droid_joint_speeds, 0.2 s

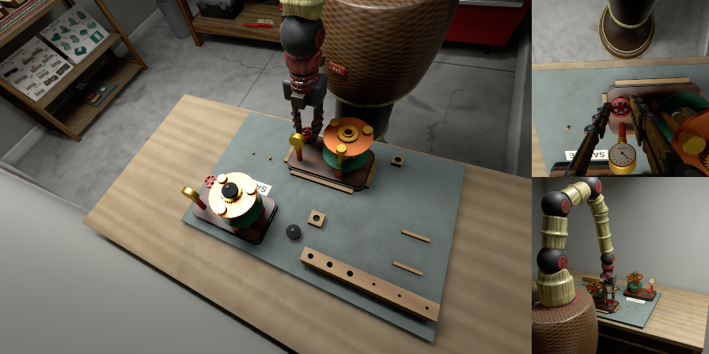R joints -12 13 50 104 -1 12 -7, 425 82 99, 1 0 -100, -35 94 -1, 37. Torso joints 401. Base. Camera 753 421 668, -22 -47 -85, -72 67 -19

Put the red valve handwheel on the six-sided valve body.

[0.00, 0.00, 0.00, 0.00, 0.00, 0.00, 0.00, 0.60, 0.000, 0.000, 0.000, 0.00]
